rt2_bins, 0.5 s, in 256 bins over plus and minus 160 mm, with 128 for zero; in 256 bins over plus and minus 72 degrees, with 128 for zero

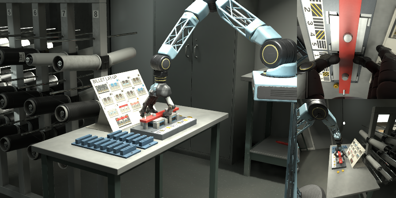R 641 -46 923, 0 0 -100, 92 -38 0, 33, tips 0 -30 158, 30 94 176, 0 27 159, -30 105 172. Base. Camera 256 2115 1509, 20 -95 -22, -98 -20 0

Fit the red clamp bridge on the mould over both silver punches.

0 129 128 125 128 128 128 222 128 116 134 128 128 128 128 147 138 128 126 130 128 128 128
